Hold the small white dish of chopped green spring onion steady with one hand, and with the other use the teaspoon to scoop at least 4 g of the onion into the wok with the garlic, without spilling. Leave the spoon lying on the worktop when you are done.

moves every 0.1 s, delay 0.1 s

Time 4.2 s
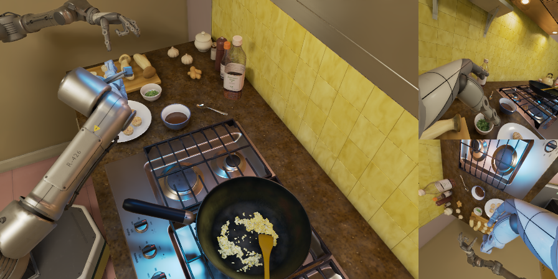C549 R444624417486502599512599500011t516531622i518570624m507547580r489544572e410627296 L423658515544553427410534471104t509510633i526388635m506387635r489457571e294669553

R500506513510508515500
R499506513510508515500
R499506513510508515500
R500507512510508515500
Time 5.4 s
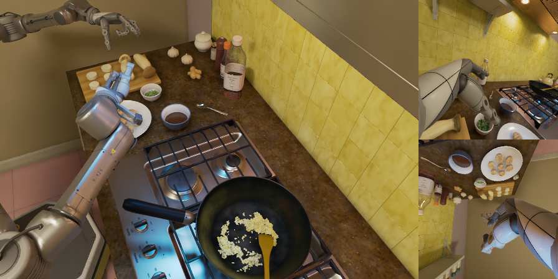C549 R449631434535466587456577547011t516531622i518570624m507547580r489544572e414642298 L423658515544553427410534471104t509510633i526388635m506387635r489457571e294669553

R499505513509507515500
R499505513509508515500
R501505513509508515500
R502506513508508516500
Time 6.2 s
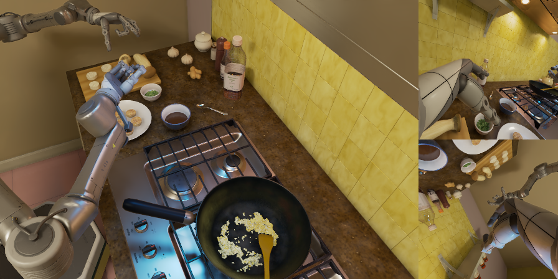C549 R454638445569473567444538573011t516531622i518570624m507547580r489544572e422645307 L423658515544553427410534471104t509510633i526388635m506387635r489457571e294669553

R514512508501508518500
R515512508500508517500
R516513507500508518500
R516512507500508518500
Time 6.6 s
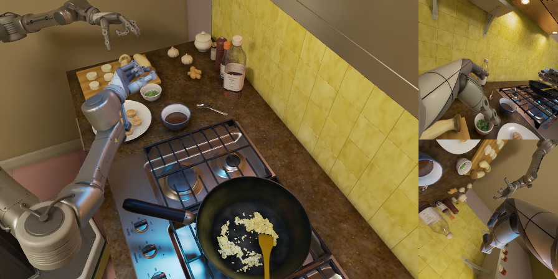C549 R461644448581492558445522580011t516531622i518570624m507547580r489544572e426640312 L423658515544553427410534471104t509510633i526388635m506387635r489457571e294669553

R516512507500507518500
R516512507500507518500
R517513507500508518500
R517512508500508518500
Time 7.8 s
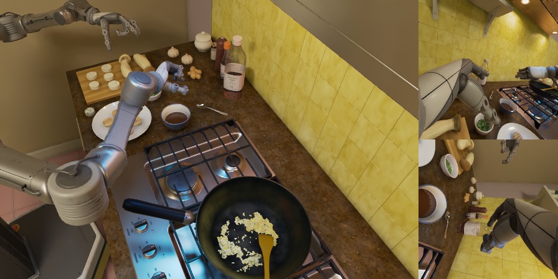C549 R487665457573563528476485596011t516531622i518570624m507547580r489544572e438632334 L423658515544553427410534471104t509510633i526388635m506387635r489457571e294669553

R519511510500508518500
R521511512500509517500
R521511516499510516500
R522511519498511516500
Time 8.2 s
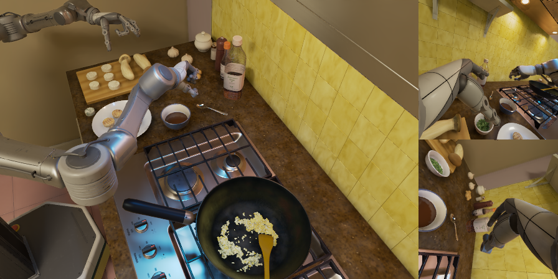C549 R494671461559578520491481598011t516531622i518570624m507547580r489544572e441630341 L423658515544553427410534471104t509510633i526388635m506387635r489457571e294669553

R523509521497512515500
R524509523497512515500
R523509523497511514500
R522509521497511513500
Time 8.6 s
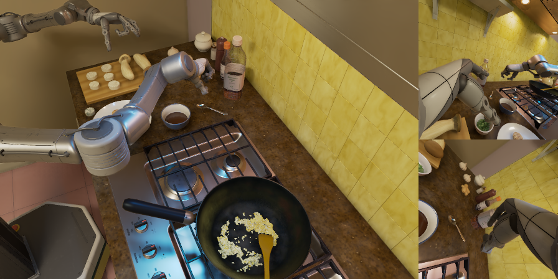C549 R505677470541591508512486598011t516531622i518570624m507547580r489544572e444629359 L423658515544553427410534471104t509510633i526388635m506387635r489457571e294669553

R518507518498510510500
R514505514498508508500
R510503509498506506500
R506502506499504504500
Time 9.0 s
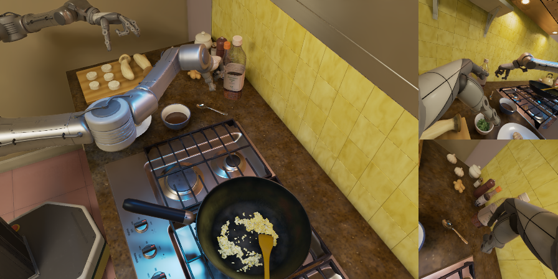C549 R512680477527596501526492596011t516531622i518570624m507547580r489544572e445630376 L423658515544553427410534471104t509510633i526388635m506387635r489457571e294669554

R503501503
hold
hold
hold
hold
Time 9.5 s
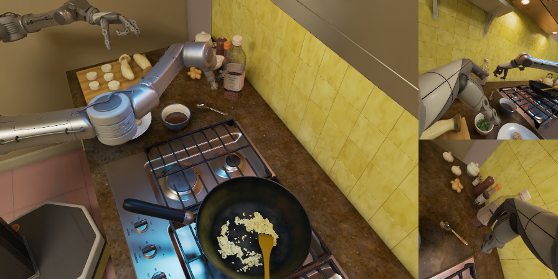C549 R513681479524597500529493596011t516531622i518570624m507547580r489544572e445630382 L422658515544553427410534471104t509510633i526388635m506387635r489457571e294669554

R498499499
R497498498
hold
hold
hold
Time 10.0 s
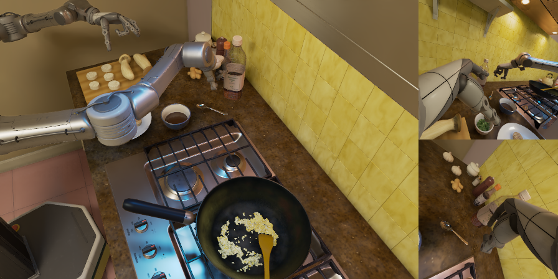C549 R513681479524597499529493596011t516531622i518570624m507547580r489544572e445630381 L422658515544553427410534471104t509510633i526388635m506387635r489457571e294669554

R498501499 L499501499
R498506499e499507506 L499506499e503507499
R499513499e499515506 L499514499e503515500
R499521499e499523506 L499521499e502522500
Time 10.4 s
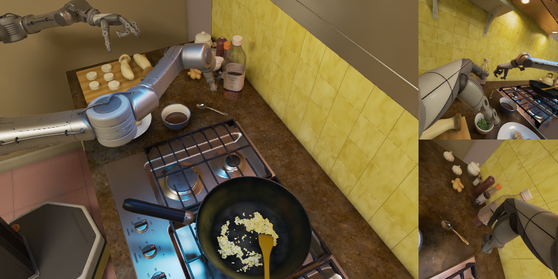C549 R513684478524597499529493596011t516531622i518570624m507547580r489544572e445633381 L422662515543553427410534471104t509510633i526388635m506387635r489457571e294672553

R499526500e500527506 L499525500e502526499
R499526500e500527505 L499526499e502526498
R498520499e500524505 L499521499e502522499
R498518499e500522505 L499519499e502520500
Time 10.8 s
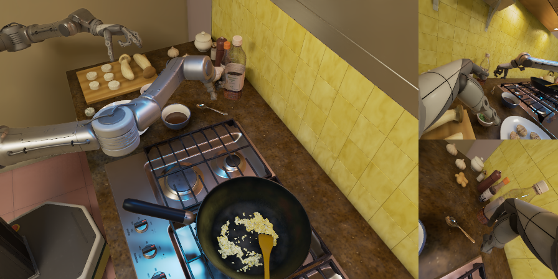C549 R513694479524597499529493596011t516531622i518570624m507547580r489544572e445641381 L423672515543553427410533471104t509510633i526388635m506387635r489457571e293680553

R498517499e499522505 L498517499e503520500
R499514499e499520506 L499513499e503518500
R499506499 L499505499
hold
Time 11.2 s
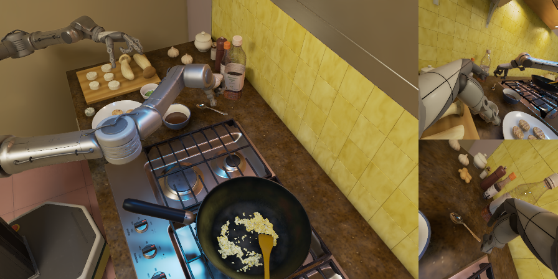C549 R513701479524597499529493596011t516531622i518570624m507547580r489544572e445649381 L423678515544553427410534471104t509510633i526388635m506387635r489457571e294689553

hold
hold
hold
R499502500501501501500
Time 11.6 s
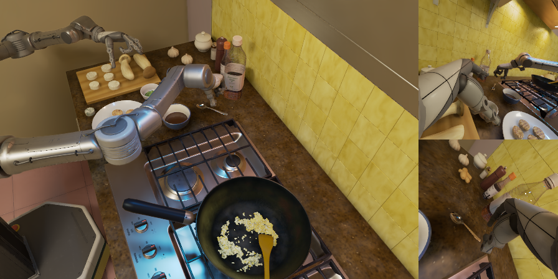C549 R513701478524597500529493596011t516531622i518570624m507547580r489544572e445650381 L422678515544553427410534471104t509510633i526388635m506387635r489457571e294689553

R500504500502501503500
R501507500503502505500
R502510500504504507500
R504514501505505510500
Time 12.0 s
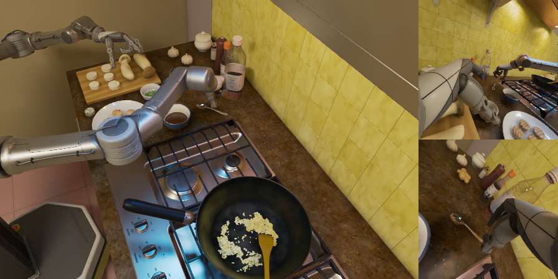C549 R513703479519598502531492595011t516531622i518570624m507547580r489544572e445651382 L422678515544553427410534471104t509510633i526388635m506387635r489457571e294689553

R506517501506506511500
R505520501507506512500
R505520501507506512500
R504519501507506511500
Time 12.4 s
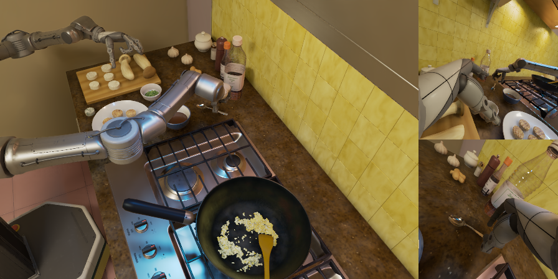C549 R516711480502599510541490591011t516531622i518570624m507547580r489544572e444657387 L422678515544553427410534471104t509510633i526388635m506387635r489457571e294689553

R503518501505505509500
R502515500503503506500
R500512499502502503500
R498508499
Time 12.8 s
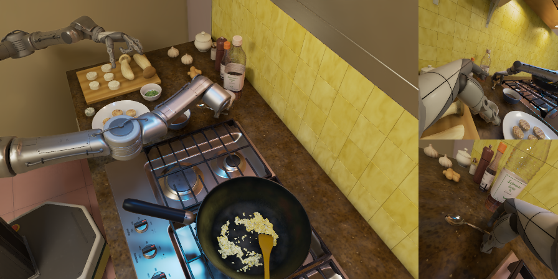C549 R517719481491598517548489587011t516531622i518570624m507547580r489544572e442664395 L422678515544553427410534471104t509510633i526388635m506387635r489457571e294689553

R498505498
R497503498500500500500
R497504499t500500501
hold
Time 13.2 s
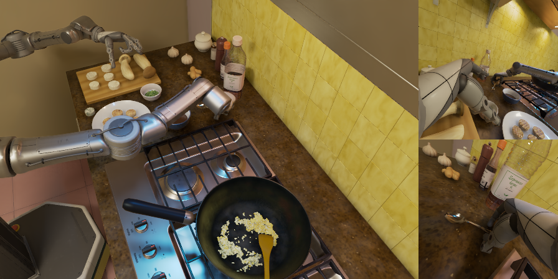C549 R517721481490598518548489587010t517532621i518570624m507547580r489544572e442665397 L422678515544553427410534471104t509510633i526388635m506387635r489457571e294689553

hold
Rt500501501i500497500
Rt500503501i500495500
hold
Ri501495500
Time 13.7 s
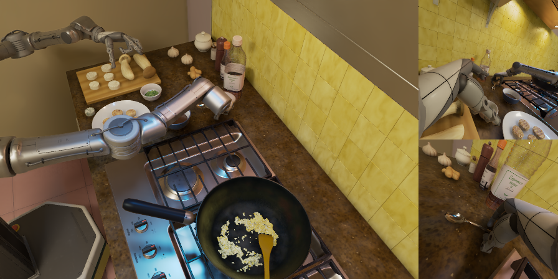C549 R517721481490598518548489587009t517532621i518568624m507547580r489544572e441665397 L422678515544553427410534471104t509510633i526388635m506387635r489457571e294689553

Ri501495500 L500500500
R498503500t501503501i501495500
Ri500495500
Ri500495500
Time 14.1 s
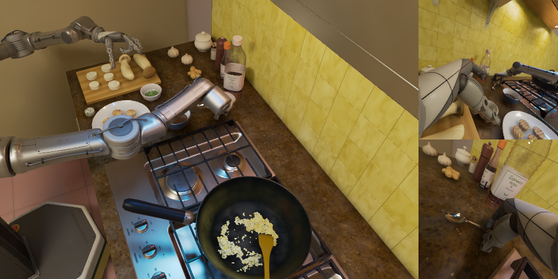C549 R517721481490598518548489587005t517533621i519562624m507547580r489544572e441665397 L422678515544553427410534471104t509510633i526388635m506387635r489457571e294689553

Rt500503501i500495500
hold
Rt500503501
Rt500504501
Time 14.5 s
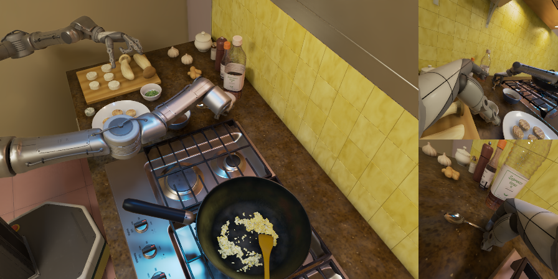C549 R517721481490598518548489587000t517536622i519557624m507547580r489544572e441665398 L422678515544553427410534471104t509510633i526388635m506387635r489457571e294689553

Ri500498499
Rt500502500i501496498
Rt500503499i501494497m500500498r500500498
Rt500504499i501494497m500500497r500500497
Rt500504499m500500497r500500497
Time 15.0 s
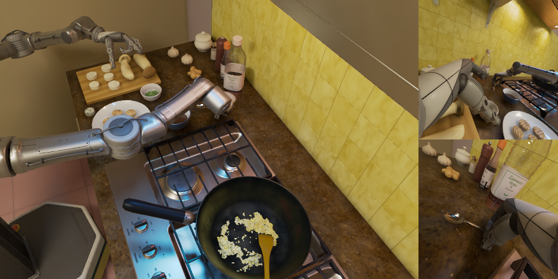C549 R517721481490598518548489587000t517537622i520555623m507547579r489544570e441665397 L422678515544553427410534471104t509510633i526388635m506387635r489457571e294689553

R497502499m500500498r500500498
R497500499m500500498
R497498499r500500499
R497494499
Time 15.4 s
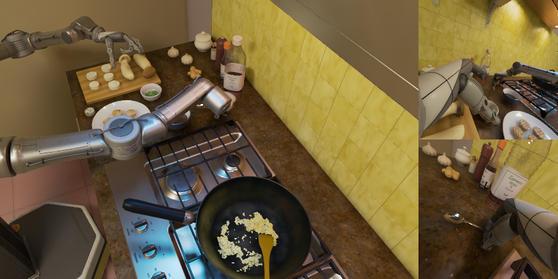C549 R517721481490598518548489587000t518537622i520554623m507547576r489544568e442665397 L422678515544553427410534471104t509510633i526388635m506387635r489457571e294689553

R497490499
R497487499t500504499
R497486498t500505499m500500499r500501499
R497488498t500505499m500500498r500501498
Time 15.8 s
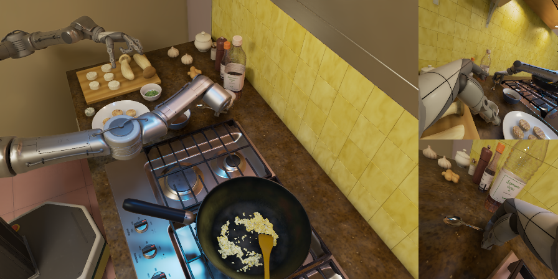C549 R517717481490598518548489587000t518538622i520554623m507547576r489544567e442664396 L422678515544553427410534471104t509510633i526388635m506387635r489457571e294689553

R497492499
R498495499m500500498r500500498
hold
hold
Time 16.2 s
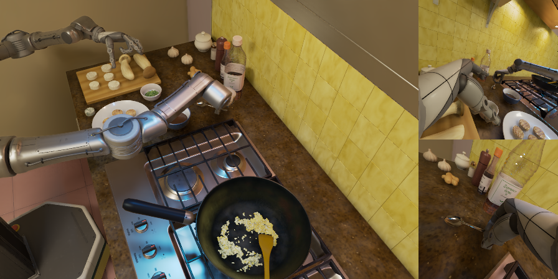C549 R517715481490598518548489587000t518538622i520554623m507547573r489545565e442662395 L422678515544553427410534471104t509510633i526388635m506387635r489457571e294689553

hold
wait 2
R496498498
hold
hold
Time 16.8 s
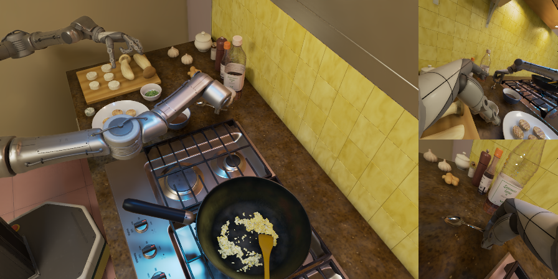C549 R517715481490598518548489587000t518538622i520554623m507547573r489545565e442662395 L422678515544553427410534471104t509510633i526388635m506387635r489457571e294689553

hold
R497498499
R497493499e499493506 L499494499e503496500
R497485498t500505498i500497499e499486506 L499485499e503488500
R497477498e498481506 L499478499e503481500
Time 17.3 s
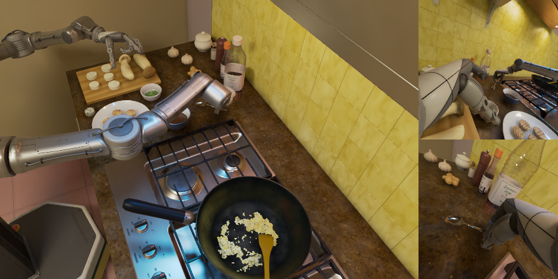C549 R517714481490598518548489587000t518538622i520554623m507547573r489545565e443661394 L423678515544553427410533471104t509510633i526388635m506387635r489457571e294688554

R497474499e498480507 L499475498e503478500
R497477499e498482508 L499478499e503480500
R497483499t500503499i501495497e498485509 L499483499e502483499
R498492499e497491509 L499491499e501490498
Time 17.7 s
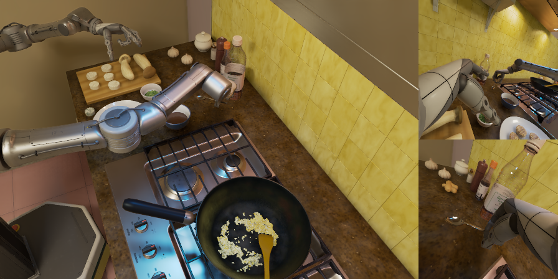C549 R517704481490598518548489587000t518539622i520554624m507547573r489545565e443652394 L422668515544553427410534471104t509510633i526388635m506387635r489457571e294680554

hold
hold
hold
Rt500505498i501494496m500501498r500501499
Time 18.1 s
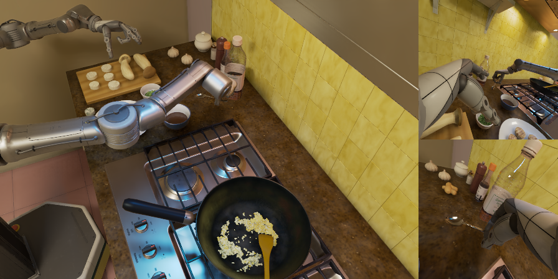C549 R517703481490598518548489587000t518539622i520554624m507547573r489545565e443649394 L422666515544553427410534471104t509510633i526388635m506387635r489457571e294677553

R497497498 L499499499
R497494499t500507498i501492496m500500497r500501497 L500502499500499501500
R496491499 L502506498501497502500
R493486500500500498500t501507498m500501497 L505513496501495503500
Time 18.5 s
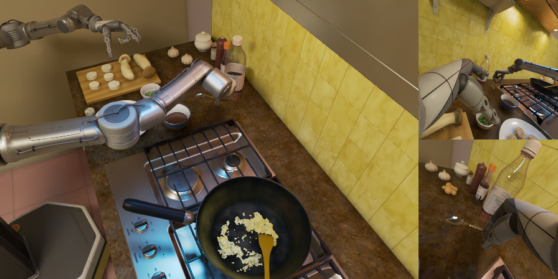C549 R517702481490598518548489587000t518539622i520554624m507548571r489546563e443649394 L423667515544553428410533470104t509510633i526388635m506387635r489457571e294677553

R490482501500499496500 L508519495502492505500
R485478503499499493500 L511525493503490507500
R480475505498498491500t501507497i502493495r500501499 L513530492503487508500
R475472506498498489500t501508497i502492494 L514534492503486508500
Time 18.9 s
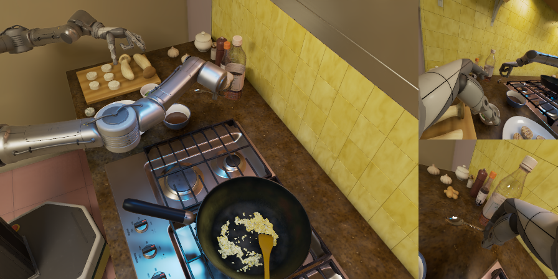C549 R514695482496598517547487587000t518539622i520554624m507549568r489546561e444645387 L426675514547559434412527462104t509510633i526388635m506387635r489457571e297683551

R472470508498497487500t501508497i502491494e501479483 L515535492504486509500
R467471510498497486500t501507498i501492496m500499501r500499500e500478487 L516535492504485509500
R465472511498496485500t500504499i500495497m500499503r500499502 L516535492504486509500
R464474511497496484500m500499504r500498504 L514534492503488508500
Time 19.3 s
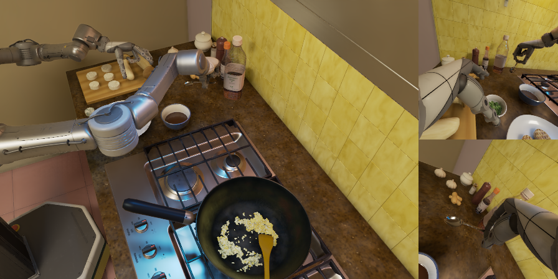C549 R503683486514598514540482590000t518539622i520554624m507549568r489547561e445635377 L433690511551568447419519445104t509510633i526388635m506387635r489457571e306695542

R463477511497496484500i501495497m500499505r500499504 L513530492503490507500
R462482513497496484500t500505498i501494496r500499503 L511526493502492505500
R461487515496496485500t500506498i501493496 L509522493502495503500
R460494516495496486500t501507498 L506519494501497501500
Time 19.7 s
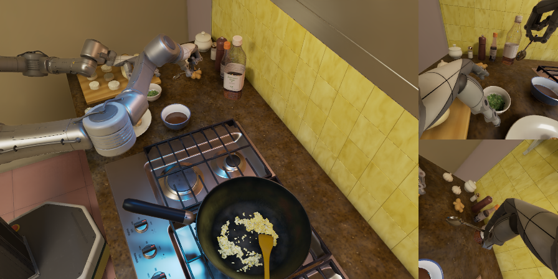C549 R489673491537592511530477593000t518539622i520554624m507547573r489545565e445631374 L439704508551575458426513434104t509510633i526388635m506387635r489457571e314702534

R460499516495496486500i502492495 L504516495
R462504516496496488500t501508497i502491494m500500499e499504519 L503513495
R465507514496497490500t501509497i502490494r500500499e498503522 L503510495
R471508511496498492500t501507498i501492496e498505520 L501506496
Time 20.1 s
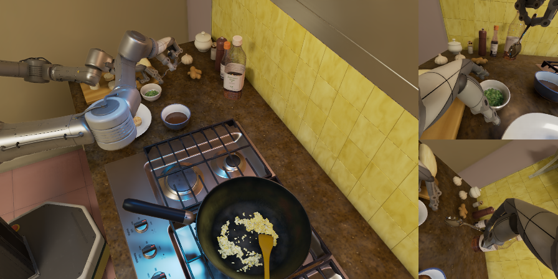C549 R473673497554584508520478595000t518539622i521554624m507547574r489544565e444632380 L442712506551576459428512432104t509510633i526388635m506387635r489457571e316706529

R477508509497498493500t500505499i500494497r499500500e498505517 L500503498
R484506507498498496500i500494497m500500501r500500501 L500501499
R490503504498499498500t500505498
R494501501t500506498i501494496
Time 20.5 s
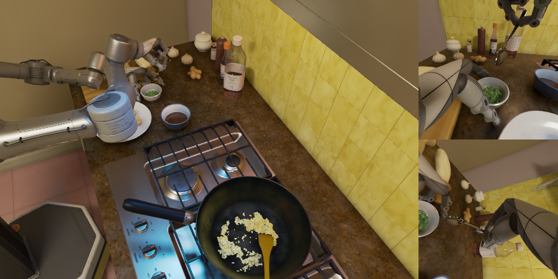C549 R463676502563578506515481597000t518539622i520554624m507547573r489544565e443633387 L443714505551576459428512432104t509510633i526388635m506387635r489457571e316708528

Ri502493495m500501498r500501498
Rt501507497i502492495r500501497
Rt501508497m500500497
R499499500500500499500t500505498i500494496m500501497r500501498 L499499500
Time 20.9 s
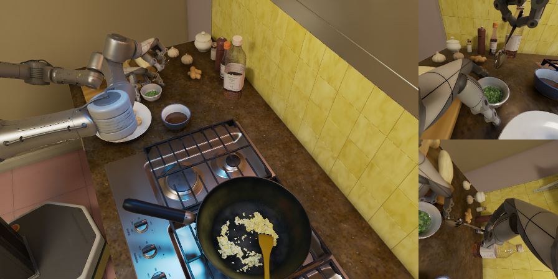C549 R462676502563578505515482597000t518539622i521554624m507548572r489545563e443633388 L443714505551576459428512432104t509510633i526388635m506387635r489457571e316708528

Rm500500499r500500499
Rm500500501r500500501 L498498500
hold
Rt501507498i502493496
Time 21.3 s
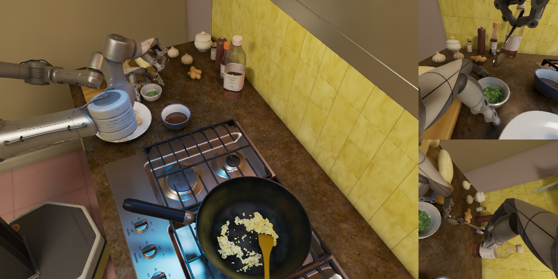C549 R462676502563577505515481597000t518538622i520554624m507548570r489546562e443633388 L443714505551576459428512432104t509510633i526388635m506387635r489457571e316708528

hold
Rt501508498i502491495m500501499r500500498
Rt501505498i500494496
Rt500505498r500500499 Lt501495501i500504501m500503500
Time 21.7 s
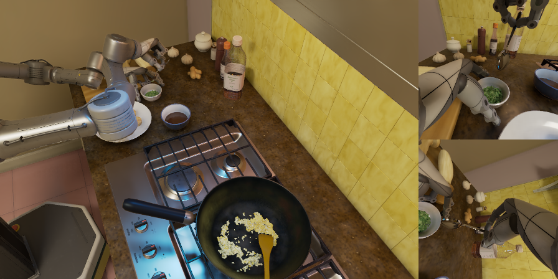C549 R462676502563577505515481597000t518539622i523554624m507548570r489546562e443633388 L443714505551576459428512432104t509510633i526388635m506387635r489457571e316708528

Rt500505498m500499501r500500501 Lt501493501i500506501m500505500
Lm500505500
Lt501496500i500504500m500505500
Rt500507498i501493496 Lt501497500i500503500m500505500
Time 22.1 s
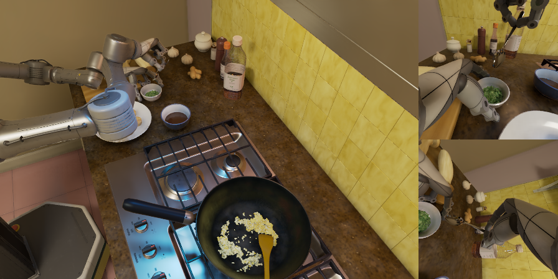C549 R462676502563577505515481597000t518539622i520554624m507548571r489546563e443633388 L443714505551576459428512432095t510504634i526393636m506392635r489457571e316708528

Ri501492495m499501499 Lt501497500i500503500m500505500
Rt501508497i502491494m500501498r500500499 Lt501497500i500503500m500505500
Lt501497500i500503500m500505500
Rt501508497m500500498r500501498 Lt501497500m500505500
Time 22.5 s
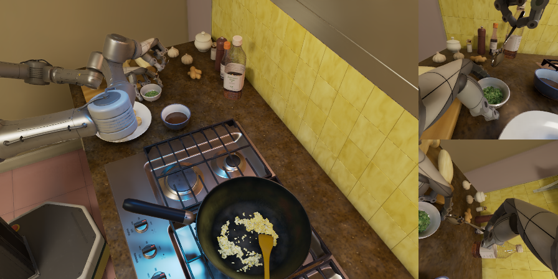C549 R462676502563577505515481597000t518539622i521554624m507548570r489546563e443633388 L443714505551576459428512432086t510500634i526397636m506398635r489457571e316708528

Rt500505499i497495497m500500499r500500499 Lt501496500i500503500m500505500
Rt500505499m500500501r500500501 Lm500505500
Rm500499503r500499502 Lt500501500i500498500m501505500
Lm501505500
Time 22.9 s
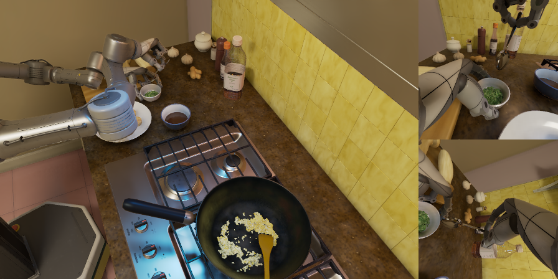C549 R462676502563577505515481597000t518539622i520554624m507548569r489546561e443633388 L443714505551576459428512432079t511497634i526400636m506404635r489457571e316708528

Rt501506498i502493496 Lt500498500i500500499m500501500
Rt501507497i502492495m500501500 Lt501490501i500504500m500502500r500500498
Lt501484500i499507500m500504499r500500497
Rt501507497m500501498r500501499 Lt501484500i499506501m500507499r500500497
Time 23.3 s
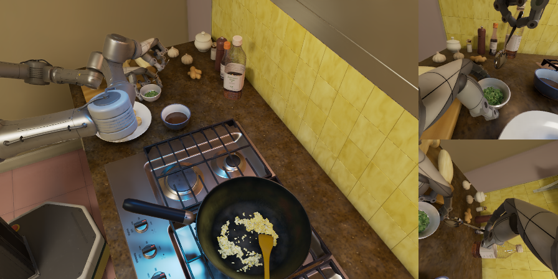C549 R462676502563577505515481597000t518539623i521554624m507547571r489545563e443633388 L443714505551576459428512432078t511497634i526399635m507406635r489457571e316708528

Lt501485500i499507501m500508499r500500497
Rt501508497i501491494m500500498r500501498 Lt501486500i500508501r500500497
Lt500486500r500500497
Lt500486500r500500497
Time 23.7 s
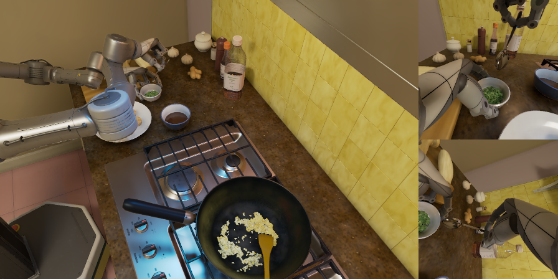C549 R462676502563577505515481597000t518538622i522554624m507548569r489546562e443633388 L443714505551576459428512432076t511495634i526400636m507406635r489457567e316708528

R498501499500500499500t500506498i497494497 Lt500486499r500499497
R497504499501500498500i497495497m500500501r500499501 Lt501485499r500499497
R496509499501500495500m500500502r500499502 Lt501485500r500499497
R494515499502500491500 Lt501485500r500499498
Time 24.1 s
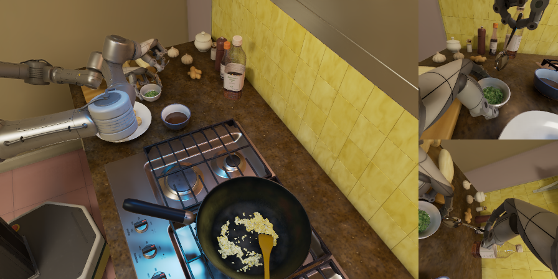C549 R462677502564576505514481597000t518538623i521554624m507548569r489546561e443634388 L443714505551576459428512432076t511495634i526400636m507406635r489456563e316708528

R493520499502500489500 Lt501485500
R493522499502500488500t501508497i501492495 Lt501485500r500498499
R494520499502500490500t501508497r500500499 Lt501485500
R494516499501500493500t501509497i501491495m500500499 Lt501485500
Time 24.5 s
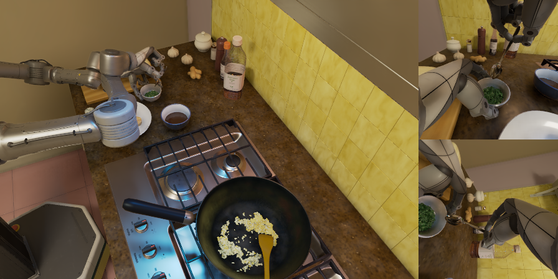C549 R460685502575566507511476597000t518538623i521554624m507548570r489546563e444643389 L443714505551576459428512432076t511495634i526400636m507406635r489454561e316708528

R495513499500500495500t501509497m500500498r500501498e499510507 Lt501485500
R497510499500500497500t501508497 Lt501485500e501496503
R498508500t501508497i502492495 Lt501485500
R499508500500500502500t500506498i501494496 Lt501485500
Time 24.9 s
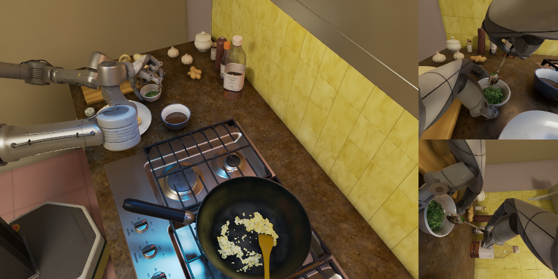C549 R459691502580560508509475596000t518538623i520554624m507548569r489546561e443648391 L443714505551576459428512432076t511495634i526400636m507406635r489453560e316707529

R499509499500500505500m500500502r500499502 Lt501485500
R501506499501500508500t501507498i501493496 Lt501485500
R502505499501500509500t500506498i501494496 Lt501485500
R502504499501500510500 Lt501485500
